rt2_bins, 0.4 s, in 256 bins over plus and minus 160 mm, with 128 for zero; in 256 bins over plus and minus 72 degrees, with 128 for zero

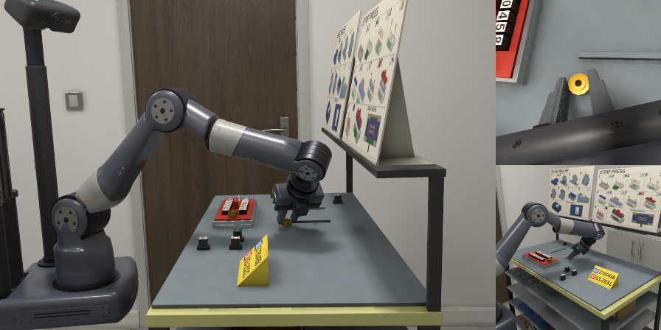R 568 -75 33, -13 68 -72, 99 16 -2, 25. Base. Camera 351 -1225 342, 11 98 -15, 99 -11 -4

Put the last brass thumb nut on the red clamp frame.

0 126 125 156 89 142 114 219 128 128 128
